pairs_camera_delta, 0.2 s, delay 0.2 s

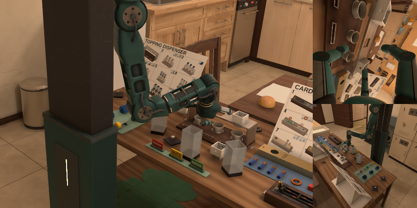R 252 33 1674, 44 20 88, 56 -83 -9, 90, tips 0 -54 152, 47 27 152, -45 26 153. Base. Camera 883, 6 -90 -43

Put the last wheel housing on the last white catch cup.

position x=+7 y=-6 z=-40 rotation rx=-11.7 ry=-21.0 rz=-26.8 grip=+1 index index_x=-1 index_y=+0 index_z=+0 middle middle_x=-2 middle_y=+0 middle_z=+0 | base forward=+0 left=+0 turn_left=+0.0
